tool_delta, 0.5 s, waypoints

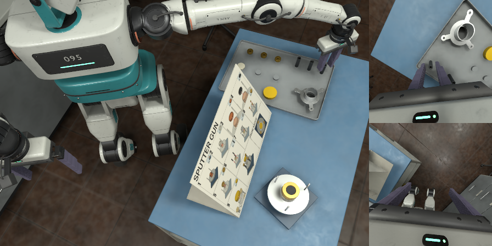R -441 770 253, 0 100 0, -100 0 -9, 128. L 426 1071 742, 0 100 0, -94 0 -35, 34. Base. Camera 1127, -10 89 44, 99 12 0

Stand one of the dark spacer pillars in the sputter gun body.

R500500500 L498500509500500500466
